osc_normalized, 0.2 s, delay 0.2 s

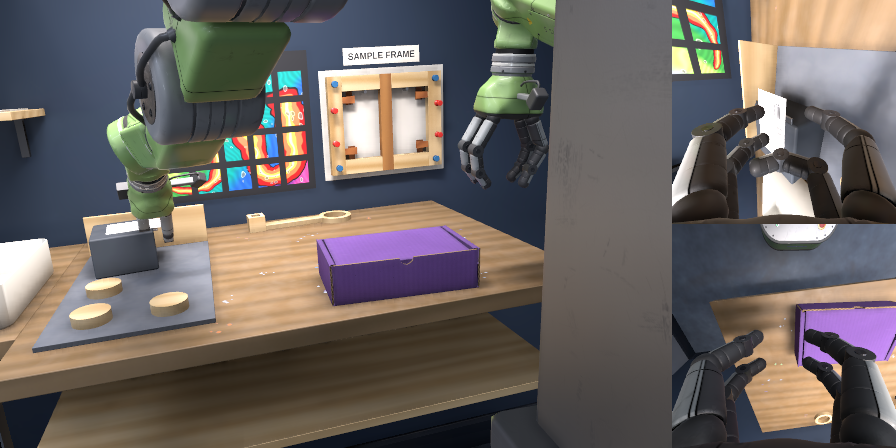R 487 -149 170, 7 7 -100, 0 100 7, 44, tips 19 -30 147, 18 30 147, -18 30 147, -18 -30 146. L 719 406 102, 76 15 -63, -62 -12 -77, 44, tips 19 30 147, 18 -30 146, -18 -25 146, -18 -23 106. Base. Camera -234 226 320, 95 -16 -26, -18 -98 -6

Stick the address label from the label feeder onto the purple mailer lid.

[0.002, 0.000, -0.001, 0.000, 0.000, 0.000, 0.30, 0.000, 0.000, 0.000, 0.000, 0.000, 0.000, 0.000, 0.000, 0.000, 0.000, 0.000, 0.000, 0.091, 0.020, -0.006, 0.013, -0.023, -0.001, 0.30, 0.000, 0.000, 0.000, 0.000, 0.000, 0.000, 0.000, 0.000, 0.000, 0.000, 0.000, -0.006, 0.000, 0.000, 0.000]
